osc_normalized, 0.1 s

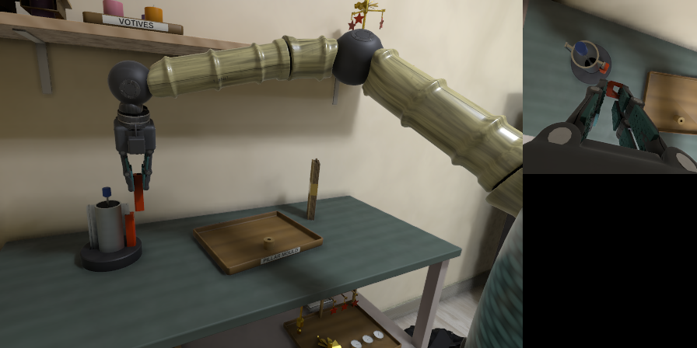R 871 55 236, 25 -12 -96, -39 -92 1, 20. Base. Camera 205 369 453, 63 -73 -27, -74 -67 5

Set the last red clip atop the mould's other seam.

[0.085, 0.114, 0.017, -0.003, 0.000, -0.045, 0.84, 0.000, 0.000, 0.000]
